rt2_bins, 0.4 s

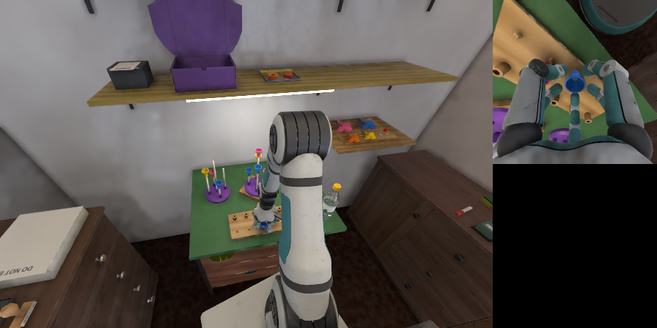R 429 -131 859, 0 0 -100, 41 91 0, 46, tips 0 -31 147, 29 -10 147, 18 25 146, -18 25 147, -30 -10 147. Base. Camera 19 151 1669, 69 -31 -66, -42 -91 0

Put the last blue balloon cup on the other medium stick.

0 128 128 128 128 128 128 206 128 132 127 124 130 127 126 125 127 131 124 127 132 129 127 128 128 128
